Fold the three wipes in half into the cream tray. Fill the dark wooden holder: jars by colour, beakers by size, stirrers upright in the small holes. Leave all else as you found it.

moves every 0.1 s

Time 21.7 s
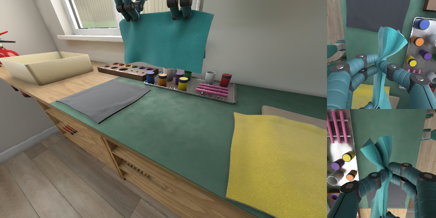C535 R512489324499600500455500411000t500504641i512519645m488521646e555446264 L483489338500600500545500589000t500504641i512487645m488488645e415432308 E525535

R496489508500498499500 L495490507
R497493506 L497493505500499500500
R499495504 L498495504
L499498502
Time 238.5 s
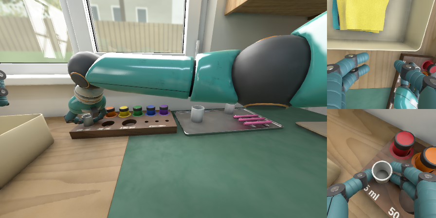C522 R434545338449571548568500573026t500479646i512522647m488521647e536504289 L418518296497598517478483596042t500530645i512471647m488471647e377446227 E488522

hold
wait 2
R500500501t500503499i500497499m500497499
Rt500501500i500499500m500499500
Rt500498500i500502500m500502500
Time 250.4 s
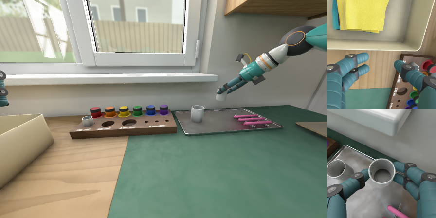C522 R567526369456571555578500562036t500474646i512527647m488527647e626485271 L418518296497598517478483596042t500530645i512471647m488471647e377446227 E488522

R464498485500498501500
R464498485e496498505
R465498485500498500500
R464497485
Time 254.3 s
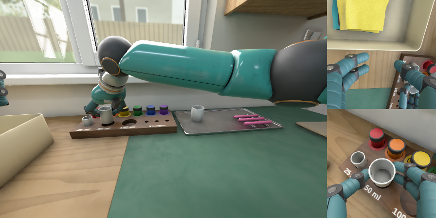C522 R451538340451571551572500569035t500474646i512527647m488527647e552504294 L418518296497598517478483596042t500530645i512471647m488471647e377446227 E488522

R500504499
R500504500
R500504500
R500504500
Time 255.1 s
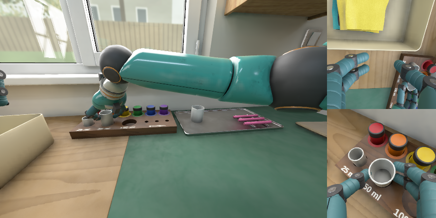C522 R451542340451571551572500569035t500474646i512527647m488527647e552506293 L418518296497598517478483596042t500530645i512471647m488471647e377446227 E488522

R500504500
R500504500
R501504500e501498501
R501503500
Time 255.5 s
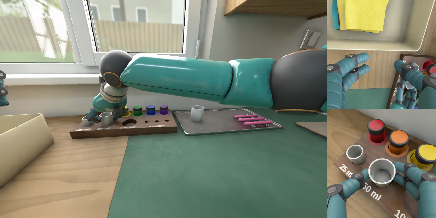C522 R451544339451571551572500569035t500474646i512527647m488527647e552507292 L418518296497598517478483596042t500530645i512471647m488471647e377446227 E488522

R500501500
hold
R500501500
hold
hold
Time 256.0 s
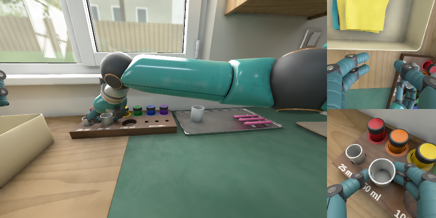C522 R451544340451571551572500569036t500474646i512527647m488527647e552507292 L418518296497598517478483596042t500530645i512471647m488471647e377446227 E488522

Rt500503499i500497499m500497499
Rt500499500i500499500m500499500
Rt500498500i500502500m500502500
Rt500498500i500503500m500503500
Rt500497500i500505500m500505500
Rt500494500i500506500m500506500
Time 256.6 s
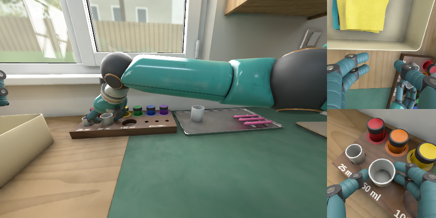C522 R451544340451571551572500569041t500471646i512529647m488529647e552507292 L418518296497598517478483596042t500530645i512471647m488471647e377446227 E488522

Ri500504500m500503500
Ri500502500
hold
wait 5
R500498500t500495500i500505500m500506500
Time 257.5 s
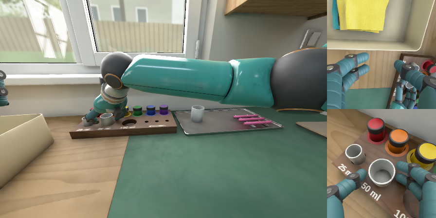C522 R451544340451571551572500569049t500466646i512533647m488532647e552507292 L418518296497598517478483596042t500530645i512471647m488471647e377446227 E488522

R500497500
R500494500m500505500
R500492500
R500489500
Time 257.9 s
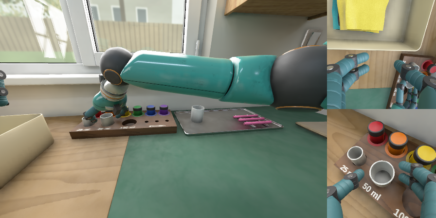C522 R451542340451571551572500569059t500462646i512537647m488537647e552506293 L418518296497598517478483596042t500530645i512471647m488471647e377446227 E488522

R500486500
R500485500
R501485500
R504486500
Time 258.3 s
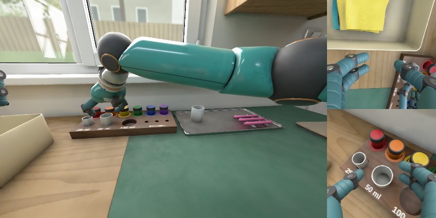C522 R451536339451571551572500569059t500461646i512537647m488538647e552503294 L418518296497598517478483596042t500530645i512471647m488471647e377446227 E488522

R508487500
R514489500
R519491500e519495504
R527494501e526496504
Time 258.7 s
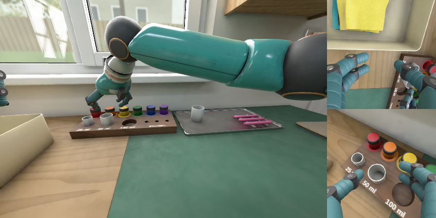C522 R457531339451571551572500569059t500461646i512537647m488538647e558501296 L418518296497598517478483596042t500530645i512471647m488471647e377446227 E488522

R533495503e531498502
R537498506499501500500e534500499
R540498508e535499497
R542500509500501500500e538499496
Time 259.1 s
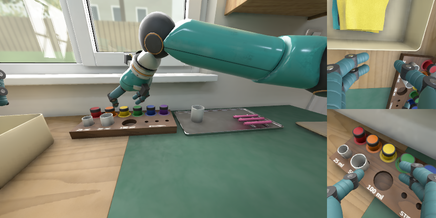C522 R473529342451571551573500569059t500461646i512537647m488538647e573501295 L418518296497598517478482596042t500530645i512471647m488471647e377446227 E488522

R543500511e538497494
R543501512500501500500e537496492
R543499512500502500500
R544501511
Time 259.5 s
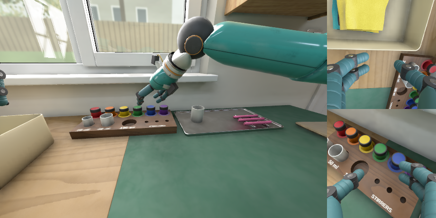C522 R492529346452571552574500567059t500461646i512537647m488538647e589499292 L418518296497598517478482596042t500530645i512471647m488471647e377446227 E488522

R544500511500501500500
R544500512500501500500
R544501511500501500500e532489487
R542500511500501500500
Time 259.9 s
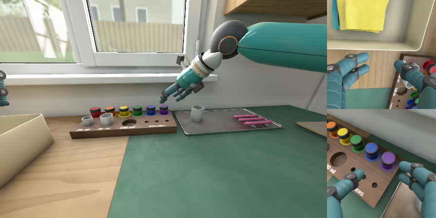C522 R511529351453571553575500566059t500461646i512537647m488538647e604496286 L418518296497598517478483596042t500530645i512471647m488471647e377446227 E488522

R541501510500501500500
R538501510500501500500
R535503509
R531503507500501500500
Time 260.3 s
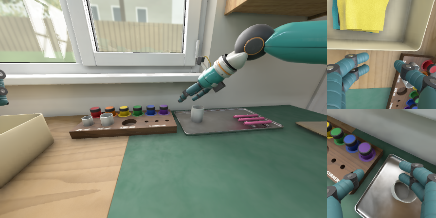C522 R528530355454571553576500565059t500461646i512537647m488538647e615492280 L418518296497598517478482596042t500530645i512471647m488471647e376446227 E488522

R527503506
R522503505
R517503504
R511502503
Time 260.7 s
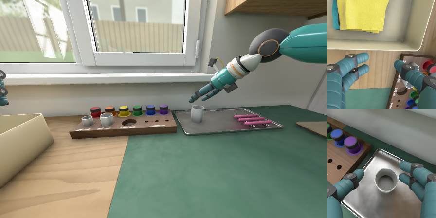C522 R538531357454571554576500565059t500461646i512537647m488538647e620490276 L418518296497598517478483596042t500530645i512471647m488471647e376446227 E488522

R507501502
hold
hold
hold
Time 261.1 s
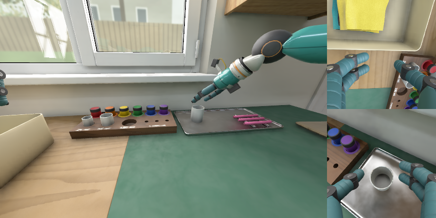C522 R540531358454571554576500565059t500461646i512537647m488538647e621490275 L418518296497598517478483596042t500530645i512471647m488471647e376446227 E488522

R500502500
R500504500
R500507499e500500500
R500509499e500501500
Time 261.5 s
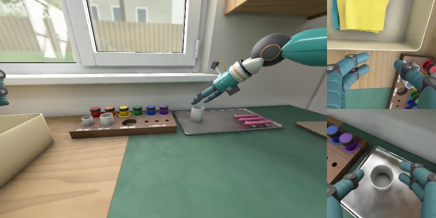C522 R540533358454571554576500565059t500461646i512537647m488538647e621490275 L418518296497598517478483596042t500530645i512471647m488471647e376446227 E488522

R500510500e499504500
R500513500e498506499
R500512500
R500511500
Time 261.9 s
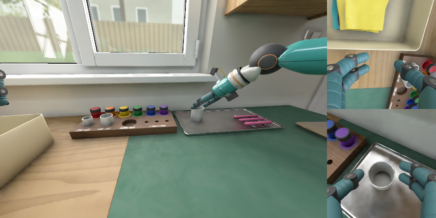C522 R540539358454571554576500565059t500461646i512537647m488538647e620492275 L418518296497598517478482596042t500530645i512471647m488471647e377446227 E488522

R500512500
R500510500
R500509500
R500508500
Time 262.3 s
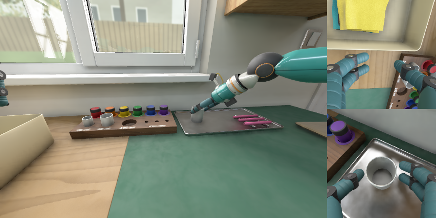C522 R540543358454571554576500565059t500461646i512537647m488538647e620495274 L418518296497598517478483596042t500530645i512471647m488471647e377446227 E488522

R500506500
R500504500
hold
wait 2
Rt500505500i500495500m500495500
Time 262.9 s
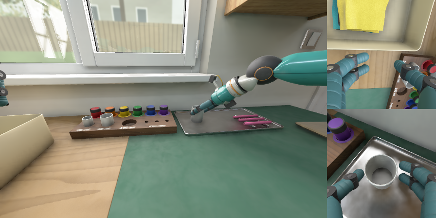C522 R540544358454571554576500565059t500461646i512537647m488538647e619496274 L418518296497598517478483596042t500530645i512471647m488471647e377446227 E488522

hold
Rt500505500i500495500m500495500
Rt500505500i500495500m500495500
Rt500505500i500494500m500495500
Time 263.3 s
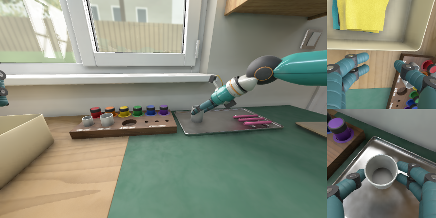C522 R540544358454571554576500565048t500467646i512532647m488532647e619496274 L418518296497598517478483596042t500530645i512471647m488471647e377446227 E488522

Rt500506500i500494500m500495500
Rt500502499i500498499m500499499
Rt500506498i500497499m500497499
Rt500507498i500496499m500496499
Ri500495499
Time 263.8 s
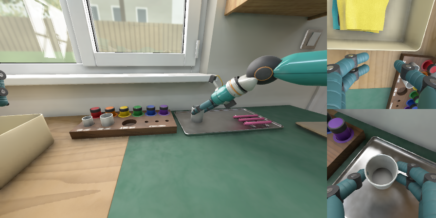C522 R540544358454571554576500565046t500469645i512531647m488531646e619496274 L418518296497598517478483596042t500530645i512471647m488471647e377446227 E488522

Rt500506499
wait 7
R500498500
R500496500
R500492500
